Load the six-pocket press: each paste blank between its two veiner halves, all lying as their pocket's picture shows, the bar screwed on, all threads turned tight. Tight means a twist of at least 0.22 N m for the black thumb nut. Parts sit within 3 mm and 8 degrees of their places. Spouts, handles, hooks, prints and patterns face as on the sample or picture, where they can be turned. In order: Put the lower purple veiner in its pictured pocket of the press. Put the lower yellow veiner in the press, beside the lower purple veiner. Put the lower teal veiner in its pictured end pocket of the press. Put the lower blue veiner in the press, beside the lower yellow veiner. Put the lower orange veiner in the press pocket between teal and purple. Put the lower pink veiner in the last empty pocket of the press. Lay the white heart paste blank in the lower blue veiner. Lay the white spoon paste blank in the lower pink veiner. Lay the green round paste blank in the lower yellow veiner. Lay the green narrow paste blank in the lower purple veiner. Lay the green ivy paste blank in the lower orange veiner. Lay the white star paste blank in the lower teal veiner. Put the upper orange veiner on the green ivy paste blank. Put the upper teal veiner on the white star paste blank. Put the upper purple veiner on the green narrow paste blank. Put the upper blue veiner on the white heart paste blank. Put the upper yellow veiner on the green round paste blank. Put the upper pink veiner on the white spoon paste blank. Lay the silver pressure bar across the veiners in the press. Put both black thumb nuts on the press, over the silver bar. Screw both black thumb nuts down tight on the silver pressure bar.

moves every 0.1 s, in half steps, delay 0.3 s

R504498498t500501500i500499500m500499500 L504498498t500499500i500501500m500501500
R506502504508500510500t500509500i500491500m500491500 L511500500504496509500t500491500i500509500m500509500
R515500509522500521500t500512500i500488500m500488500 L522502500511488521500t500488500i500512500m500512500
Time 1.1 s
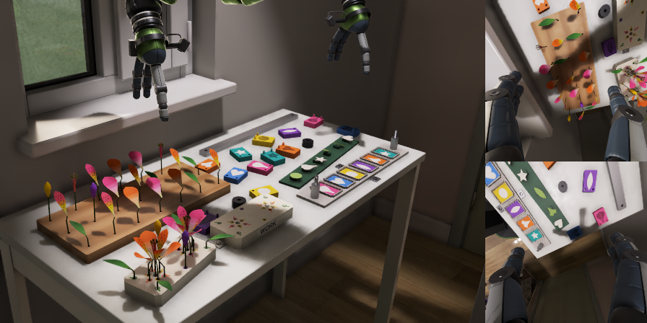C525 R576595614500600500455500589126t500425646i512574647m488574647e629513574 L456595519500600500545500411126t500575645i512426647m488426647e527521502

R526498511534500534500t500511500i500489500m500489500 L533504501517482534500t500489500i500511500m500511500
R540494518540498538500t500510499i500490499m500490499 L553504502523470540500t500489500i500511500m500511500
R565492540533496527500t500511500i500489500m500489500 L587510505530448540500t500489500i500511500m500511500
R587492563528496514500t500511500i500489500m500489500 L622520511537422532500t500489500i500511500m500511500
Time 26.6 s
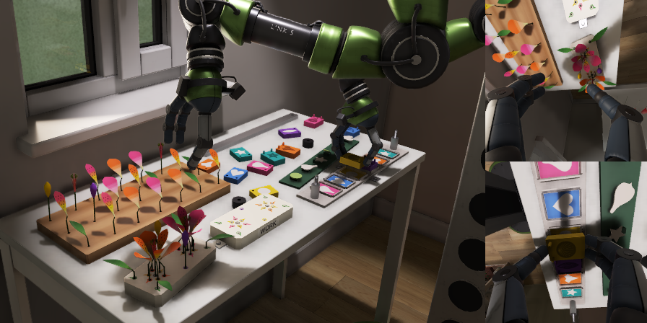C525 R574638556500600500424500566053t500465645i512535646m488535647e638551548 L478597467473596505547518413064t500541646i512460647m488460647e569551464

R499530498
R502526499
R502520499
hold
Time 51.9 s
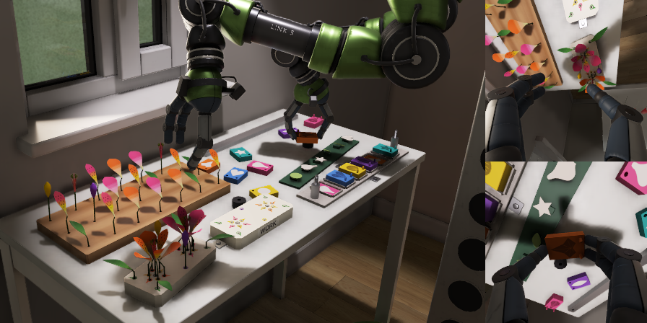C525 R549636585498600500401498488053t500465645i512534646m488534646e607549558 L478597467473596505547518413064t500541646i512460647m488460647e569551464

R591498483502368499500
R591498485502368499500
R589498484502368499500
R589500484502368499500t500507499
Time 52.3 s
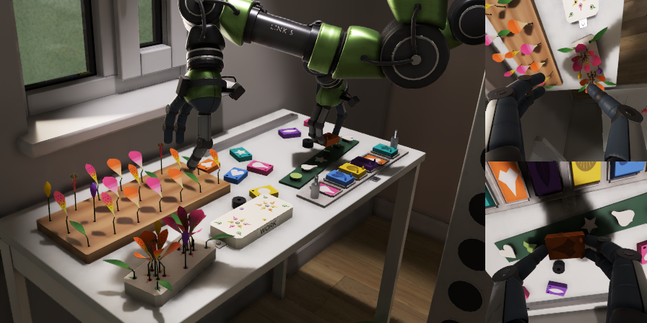C525 R562636582499600499434499425053t500465645i512534646m488534646e627552550 L478597467473596505547518413064t500541646i512460647m488460647e569551464

R589500484501368502500
R586498483501370502500
R574498486501388502500
R560498488501406502500
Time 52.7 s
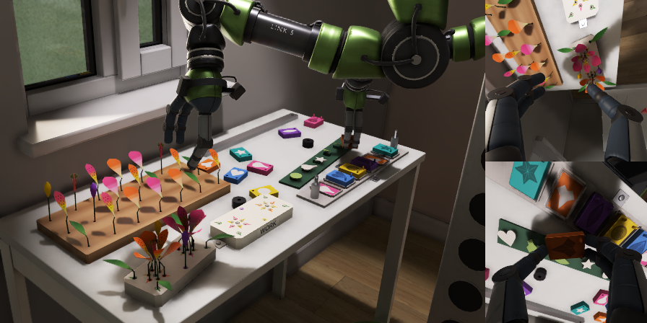C525 R576636580501600499501499400053t500465645i512534646m488534646e651548545 L478597468473596505547518413064t500541646i512460647m488460647e569551464

R546500491501426502500
R534510494502444504500
R523516499502460504500
R513516501503476501500
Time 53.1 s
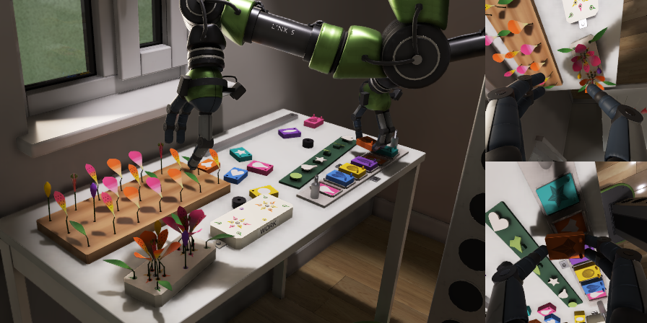C525 R588636577501600499558498419053t500465645i512534646m488534646e667541534 L478597467473596505547518413064t500541646i512460647m488460647e569551464

hold
R504504500
hold
hold
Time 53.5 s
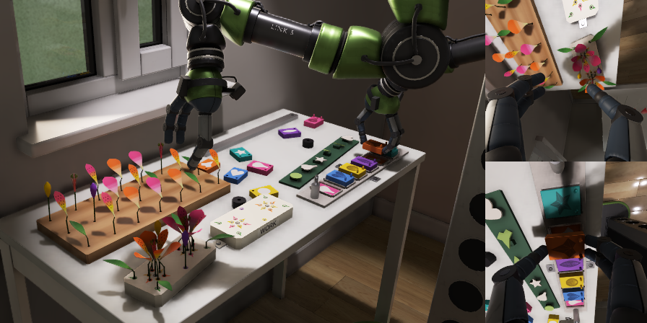C525 R592638577500600500575500433053t500465645i512534646m488534646e667539524 L478597467473596505547518413064t500541646i512460647m488460647e569551464

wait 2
R502512499
R502524499499500503500
R502532499
R501532502
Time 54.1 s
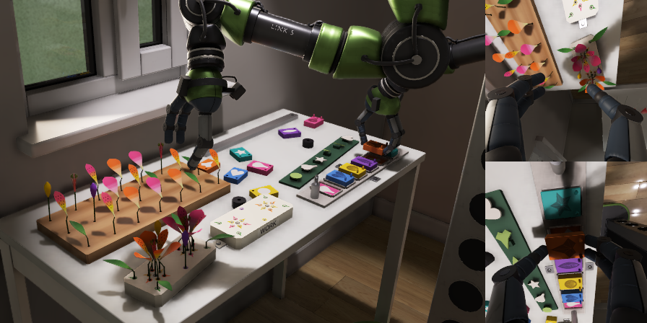C525 R592639577500600500575500434053t500465645i512534646m488534646e667539524 L478597467473596505547518413064t500541646i512460647m488460647e569551464

R500526500500500500500
R500522500
hold
hold
